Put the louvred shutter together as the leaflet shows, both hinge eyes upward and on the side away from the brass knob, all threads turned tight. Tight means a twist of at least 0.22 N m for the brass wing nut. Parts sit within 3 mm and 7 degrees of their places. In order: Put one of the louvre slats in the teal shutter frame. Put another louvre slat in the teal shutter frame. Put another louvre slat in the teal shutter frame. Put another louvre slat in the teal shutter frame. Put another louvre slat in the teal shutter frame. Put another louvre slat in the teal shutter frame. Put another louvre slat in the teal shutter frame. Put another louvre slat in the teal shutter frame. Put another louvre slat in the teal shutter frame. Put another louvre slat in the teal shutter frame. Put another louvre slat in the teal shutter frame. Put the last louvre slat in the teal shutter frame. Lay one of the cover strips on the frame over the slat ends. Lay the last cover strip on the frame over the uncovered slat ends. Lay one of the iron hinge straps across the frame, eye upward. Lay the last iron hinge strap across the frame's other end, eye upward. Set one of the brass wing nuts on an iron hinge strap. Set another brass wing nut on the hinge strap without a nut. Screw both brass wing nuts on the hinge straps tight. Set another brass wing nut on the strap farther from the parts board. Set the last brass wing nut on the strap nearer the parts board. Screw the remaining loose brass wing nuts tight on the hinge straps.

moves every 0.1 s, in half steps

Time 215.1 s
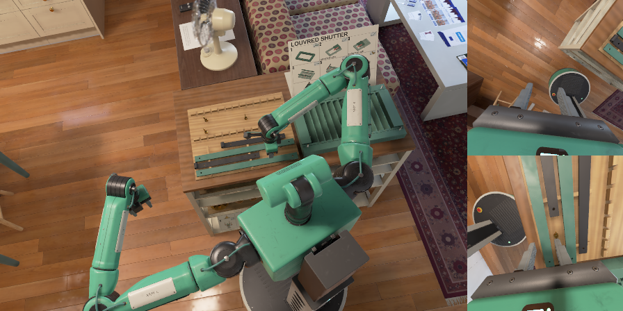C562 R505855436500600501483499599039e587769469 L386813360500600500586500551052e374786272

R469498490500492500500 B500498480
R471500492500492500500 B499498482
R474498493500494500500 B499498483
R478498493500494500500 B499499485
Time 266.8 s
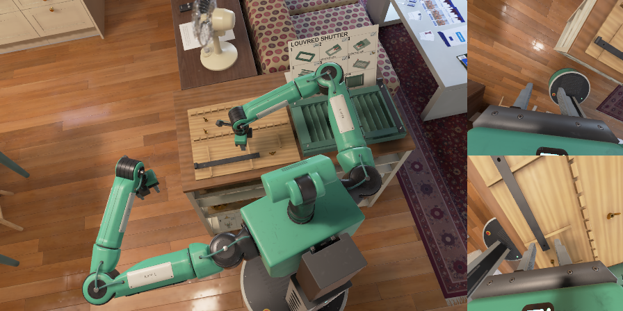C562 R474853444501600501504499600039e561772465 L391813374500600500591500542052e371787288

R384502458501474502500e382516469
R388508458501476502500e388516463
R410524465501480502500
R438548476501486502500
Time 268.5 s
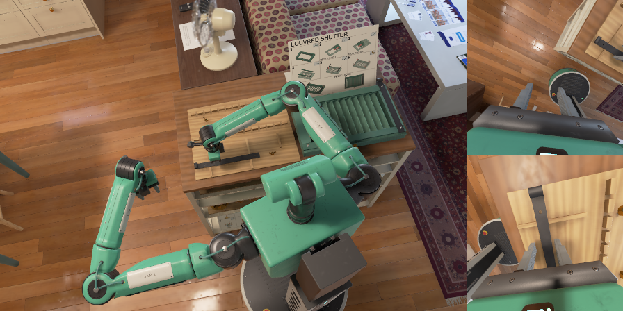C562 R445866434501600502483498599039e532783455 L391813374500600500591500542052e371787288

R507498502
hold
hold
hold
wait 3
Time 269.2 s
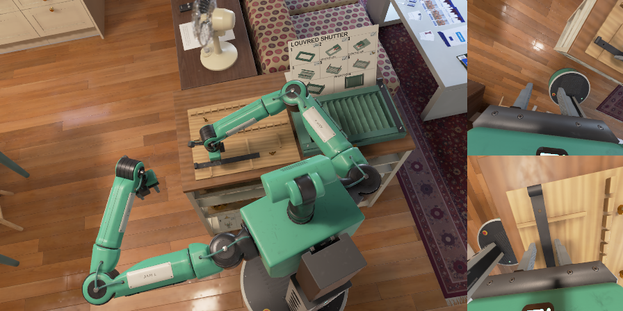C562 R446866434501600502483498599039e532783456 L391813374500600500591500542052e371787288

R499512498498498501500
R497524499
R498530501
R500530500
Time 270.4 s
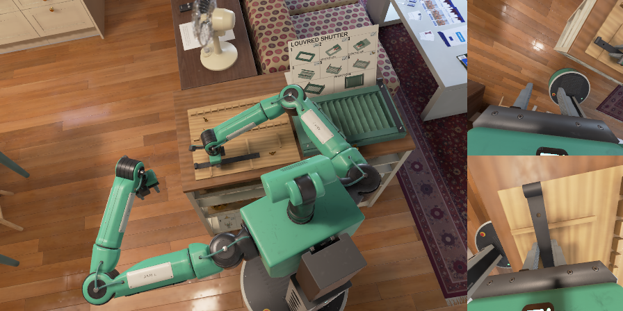C562 R445875434500600501482499598026e531788455 L391813374500600500591500542052e371787288

hold
hold
hold
R502478499
R504454499
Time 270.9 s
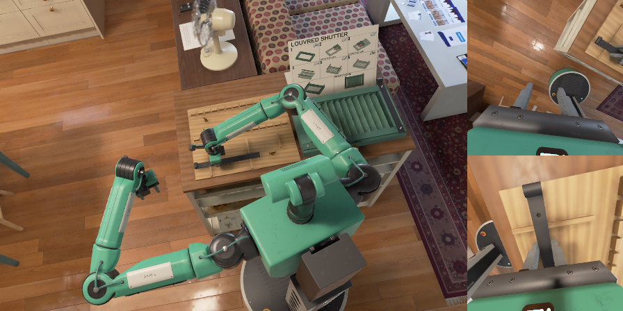C562 R445872435500600501482499598026e531788455 L391813374500600500591500542052e371787288

R507424502500502500500
R515406505500506500500
R537420520500518500500
R565446536500530500500
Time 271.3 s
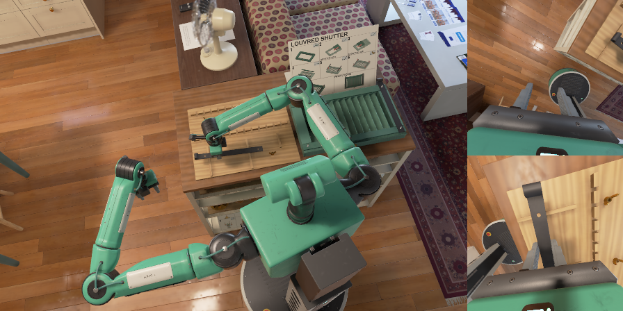C562 R450856438500600501492499600026e537778458 L391813374500600500591500542052e371787288

R590474552501542502500e584470530
R605490563503550501500
R613496567503554501500
R612496565500556500500
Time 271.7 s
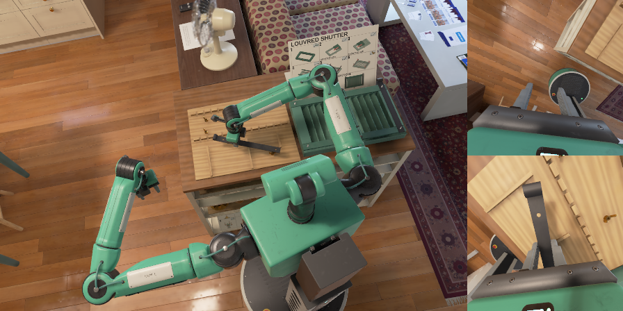C562 R472854451498600503529498596026e559773464 L391813374500600500591500542052e371787288

R614498566500556500500
R614498566502556499500
R613496567503554501500e607490501
R613496567503554501500e607490494
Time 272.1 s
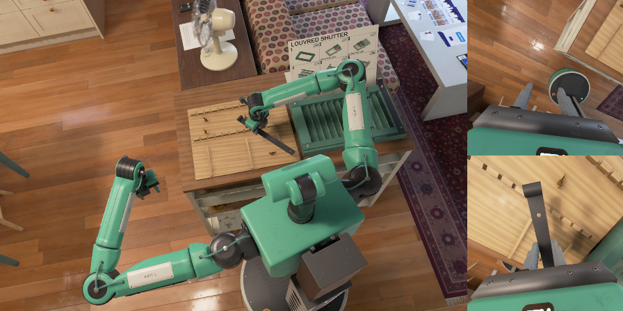C562 R496854466498600504565498576026e583771466 L391813374500600500591500542052e371787287

R613496567500554500500e601500490
R613498567500556500500e601506486
R613498567501556502500e599508480
R609498564503554501500e593508476
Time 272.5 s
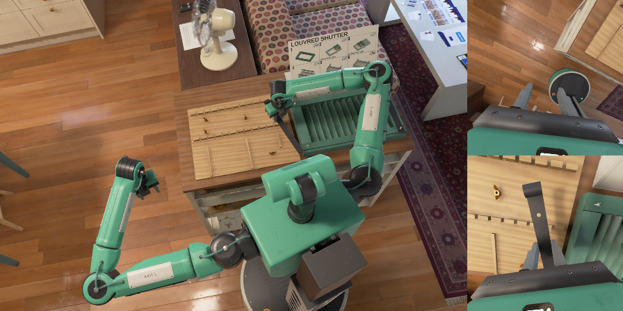C562 R520854480498600505590499543026e606772463 L391813374500600500591500542052e371786287

R600502556502548499500e574508476
R584506548500540500500e559510480
R555512533500526500500e532508488
R528518517500514500500
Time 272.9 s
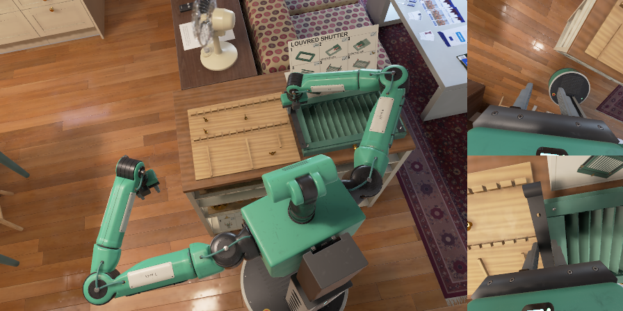C562 R535857490499600506598499519026e620773459 L392813374500600500591500542052e371787287

R510512505
hold
hold
hold
hold
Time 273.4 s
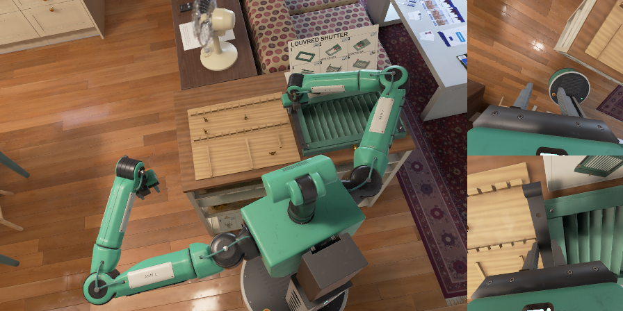C562 R535858490500600506598499518026e620774458 L391813374500600500591500542052e371787288

hold
hold
hold
hold
R500496496
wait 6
R513500501
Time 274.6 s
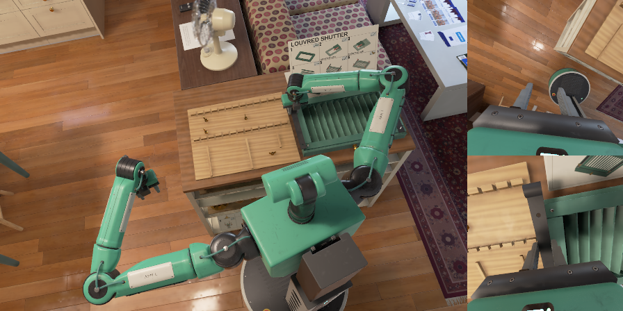C562 R535858490500600506598499518026e620774458 L391813374500600500591500542052e371787288

R526502505
R530504506
R525502504
R513504501
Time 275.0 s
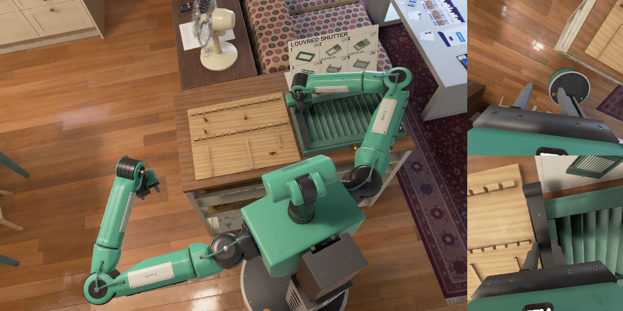C562 R540859491500600506598499518026e624775457 L391813374500600500591500542052e371787288

R504506500
R502506499
R502504499
R504502500
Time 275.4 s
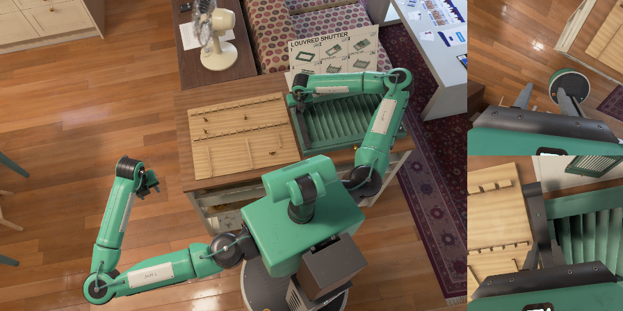C562 R541861491500600505598499518026e624776457 L391813374500600500591500542052e371787288

R506500500
R508500499
R507500497
R503500497
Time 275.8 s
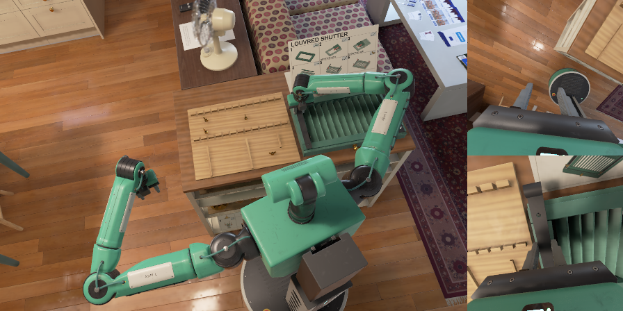C562 R542862491500600506598499518026e625777456 L391813374500600500591500542052e371787288

R499498496
R494498496
R494500496
R499500498
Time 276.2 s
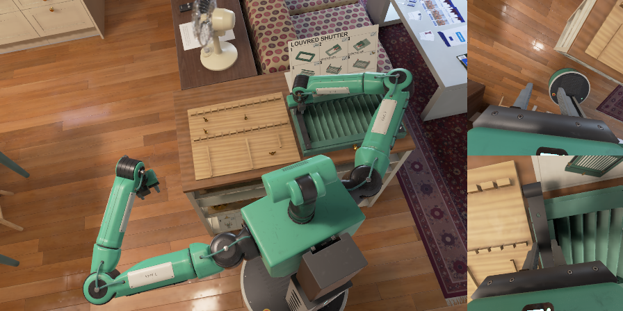C562 R541862491500600506598499519026e624777457 L391813374500600500591500542052e371787288

R504500500
R504500500
R504502499498502501500
R502502499
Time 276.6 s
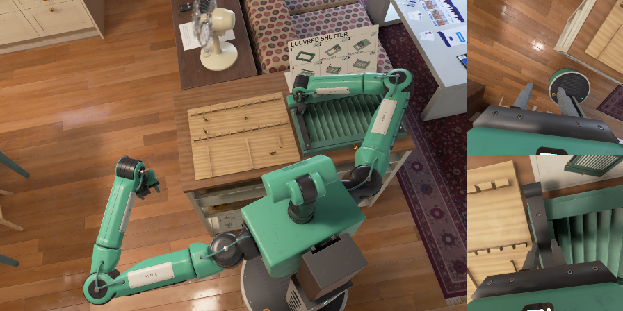C562 R542863491500600506598499518026e625777457 L391813374500600500591500542052e371787288

R502504499498500501500
R501506497496500500500
R501508497494500500500
R499508498494500500500
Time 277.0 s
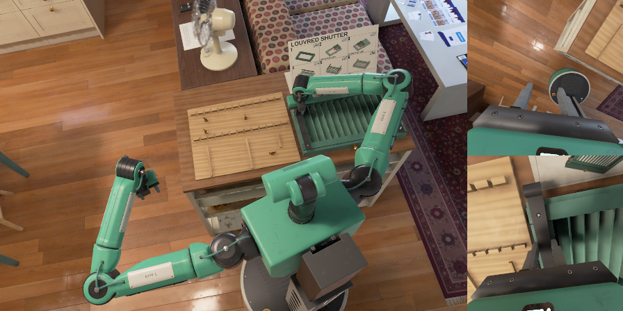C562 R542865491500600503598500518026e624778457 L391813374500600500591500542052e371787288

R502506499496500500500
R501502497
hold
hold
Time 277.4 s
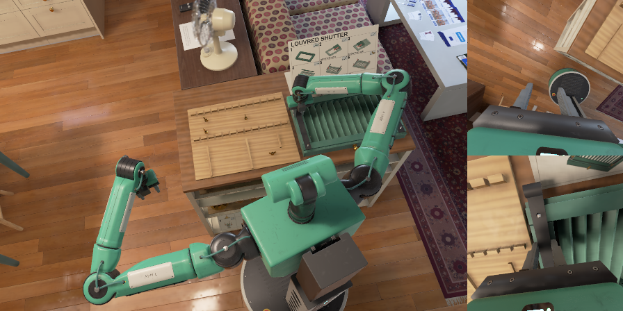C562 R542866491500600501598500518026e623779458 L391813374500600500591500542052e371787288

hold
R502498499498500501510
hold
hold
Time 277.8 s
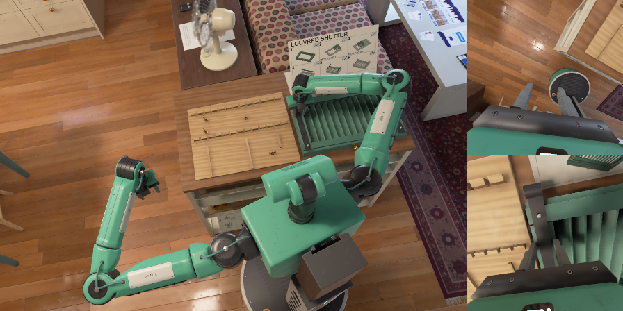C562 R542866491500600500598500518036e623779458 L391813374500600500591500542052e371787288

hold
R501490497
R501472497
R497454493502494499491e499480498
R489440481502482499500e497470497
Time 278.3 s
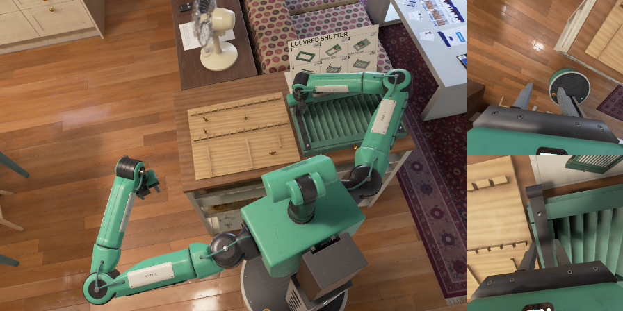C562 R541861491500600501598500519035e624777457 L391813374500600500591500542052e371787288

R478446463500468500500
R466466449500452500500
R459486441500442500500
R457496435500440500500
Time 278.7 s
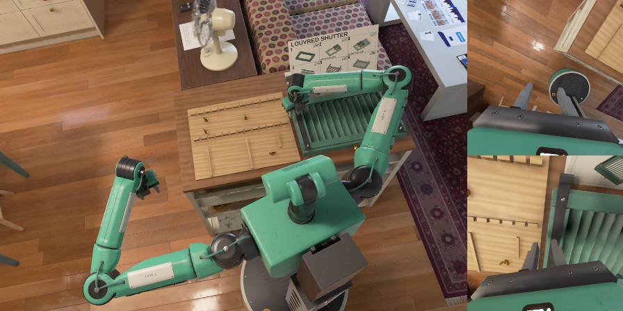C562 R535854483500600501589500545027e622773458 L391813374500600500591500542052e371787288

R458498434498440501500
R458498434498438501500e461492515
R458498434500438500500
R457498435500440500500
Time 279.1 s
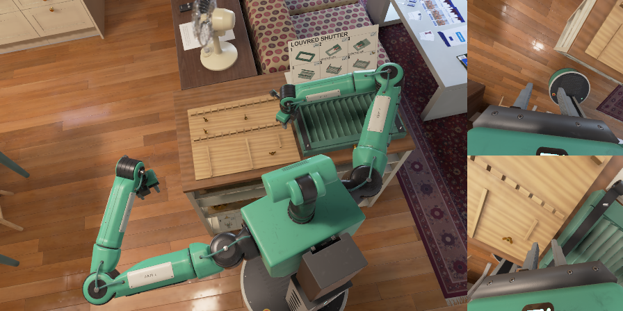C562 R526854469500600500561500579027e614772460 L391813374500600500591500542052e371786288

R457500435500438500500
R457500437498438501500
R459504436498440501500e447494513
R459512436500440500500
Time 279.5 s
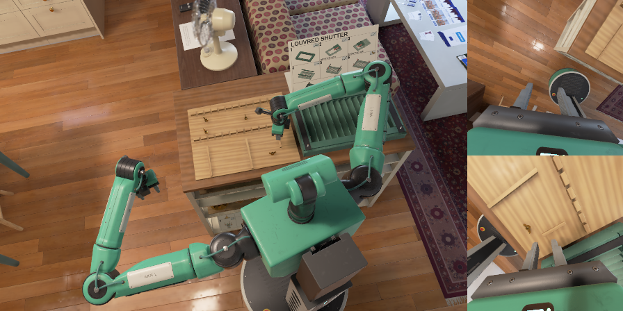C562 R515854454500600500514500599027e604771463 L391813374500600500591500542052e371787288

R464526443500448500500
R471546457498460501500
R485552476498476501500
R496540489500490500500
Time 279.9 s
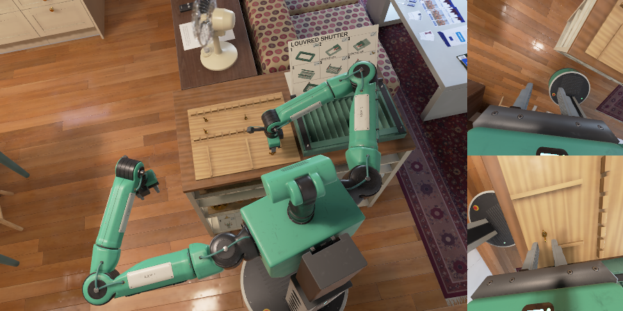C562 R508863445501600500484500599027e594775466 L391813374500600500591500542052e371787288

R500522496501496502500
hold
R504502499
hold
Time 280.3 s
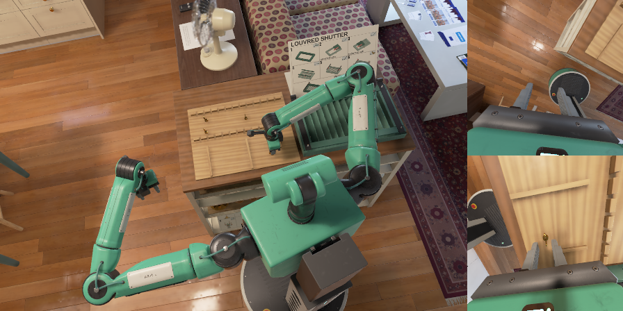C562 R508866444500600500482500598027e593777466 L391813374500600500591500542052e371787288

hold
hold
hold
hold
hold
hold
R503498501
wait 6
B500500499
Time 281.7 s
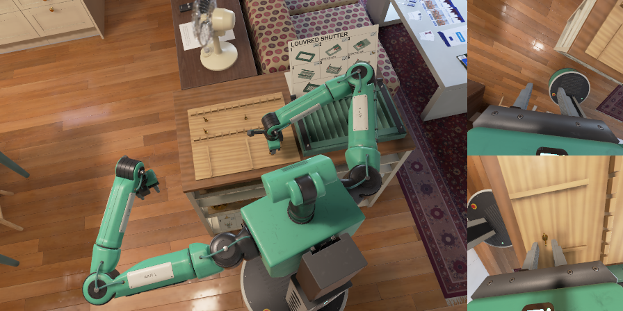C562 R508866444500600500482500598027e593777466 L391813374500600500591500542052e371787288

R497500497 B500500497
R492500495500498500500 B500499495
R487498494 B501499492
R483498494500496500500 B501498489
